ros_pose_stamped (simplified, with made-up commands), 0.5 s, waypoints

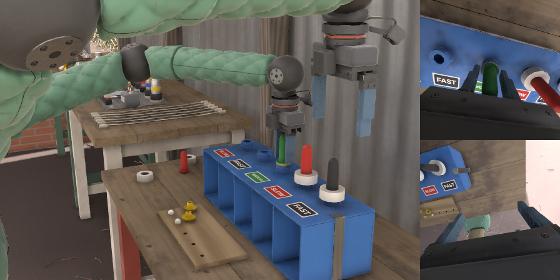R 721 -439 399, 0 0 -100, 0 -100 0, 110. L 850 -42 196, 0 0 -100, 0 -100 0, 42. Base. Camera 237 -1101 611, 35 89 -29, 93 -37 -2
right_pose: {position: {x: 0.7210, y: -0.4394, z: 0.3993}, orientation: {x: -1.000, y: 0.000, z: 0.001, w: 0.001}}
right_gripper: {position: 0.1100}
left_pose: {position: {x: 0.8501, y: -0.0416, z: 0.1957}, orientation: {x: -1.000, y: -0.002, z: 0.000, w: 0.000}}
left_gripper: {position: 0.0420}
base: {forward: 0.0000, left: 0.0000, turn_left: 0.000}

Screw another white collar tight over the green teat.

right_pose: {position: {x: 0.7208, y: -0.4395, z: 0.3993}, orientation: {x: -1.000, y: 0.000, z: 0.001, w: 0.001}}
left_pose: {position: {x: 0.8458, y: -0.0336, z: 0.2669}, orientation: {x: -1.000, y: -0.002, z: 0.001, w: 0.001}}
left_gripper: {position: 0.0734}
